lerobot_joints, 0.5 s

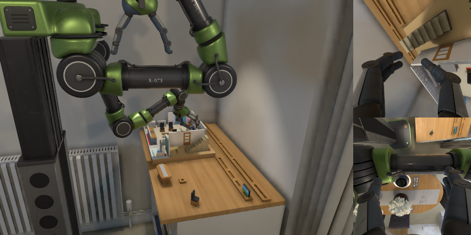R joints 4 80 131 3 109 -2, 243 -238 1540, 0 0 -100, 100 0 0, 126, tips 0 -75 146, 12 74 147, -12 74 147. L joints 14 8 110 -20 -108 -53, 575 350 1026, 61 -6 -79, -61 60 -51, 38, tips 0 28 145, 12 -27 146, -12 -27 147. Torso joints 736. Base. Camera 169 -982 1636, 21 90 -37, 97 -22 1
{"right_j1.pos": 4.4, "right_j2.pos": 80.2, "right_j3.pos": 131.1, "right_j4.pos": 3.0, "right_j5.pos": 108.8, "right_j6.pos": -2.4, "right_grip.pos": 100, "right_thumb_x.pos": 0.0, "right_thumb_y.pos": -74.8, "right_thumb_z.pos": 145.6, "right_index_x.pos": 11.5, "right_index_y.pos": 73.6, "right_index_z.pos": 146.7, "right_middle_x.pos": -11.5, "right_middle_y.pos": 73.6, "right_middle_z.pos": 146.7, "left_j1.pos": 13.8, "left_j2.pos": 8.5, "left_j3.pos": 109.7, "left_j4.pos": -19.5, "left_j5.pos": -107.9, "left_j6.pos": -52.7, "left_grip.pos": 30, "left_thumb_x.pos": 0.0, "left_thumb_y.pos": 27.8, "left_thumb_z.pos": 145.4, "left_index_x.pos": 11.5, "left_index_y.pos": -27.0, "left_index_z.pos": 146.2, "left_middle_x.pos": -11.5, "left_middle_y.pos": -27.2, "left_middle_z.pos": 146.6, "t1.pos": 735.7, "forward.pos": 0.0, "left.pos": 0.0, "turn_left.pos": 0.0}

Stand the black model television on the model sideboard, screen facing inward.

{"right_j1.pos": 4.5, "right_j2.pos": 80.3, "right_j3.pos": 131.2, "right_j4.pos": 3.0, "right_j5.pos": 108.6, "right_j6.pos": -2.5, "right_grip.pos": 100, "right_thumb_x.pos": 0.0, "right_thumb_y.pos": -74.8, "right_thumb_z.pos": 145.6, "right_index_x.pos": 11.5, "right_index_y.pos": 73.6, "right_index_z.pos": 146.8, "right_middle_x.pos": -11.5, "right_middle_y.pos": 73.6, "right_middle_z.pos": 146.8, "left_j1.pos": -11.5, "left_j2.pos": 24.9, "left_j3.pos": 86.5, "left_j4.pos": -48.8, "left_j5.pos": -110.9, "left_j6.pos": -91.5, "left_grip.pos": 30, "left_thumb_x.pos": 0.0, "left_thumb_y.pos": 27.9, "left_thumb_z.pos": 145.4, "left_index_x.pos": 11.5, "left_index_y.pos": -26.4, "left_index_z.pos": 146.2, "left_middle_x.pos": -11.5, "left_middle_y.pos": -27.3, "left_middle_z.pos": 146.5, "t1.pos": 735.7, "forward.pos": 0.0, "left.pos": -0.2, "turn_left.pos": 0.0}
